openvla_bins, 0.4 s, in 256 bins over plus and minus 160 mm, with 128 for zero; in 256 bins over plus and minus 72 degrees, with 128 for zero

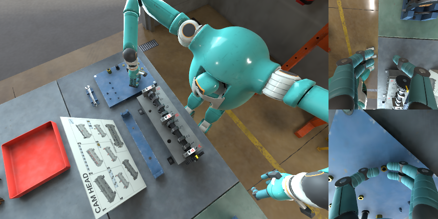R -177 -172 975, 0 46 89, -32 84 -44, 15, tips 0 -17 129, 12 15 130, -12 16 131. L 346 268 527, 2 41 91, -85 49 -20, 42, tips 0 31 145, 12 -29 146, -12 -29 147. Base. Camera 822, -1 -41 -91

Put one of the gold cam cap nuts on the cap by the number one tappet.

128 130 133 128 128 128 30 128 128 128 128 128 128 128 128 128 128 128 128 128 128 128 86 128 128 128 128 128 128 128 128 128 128 128 128
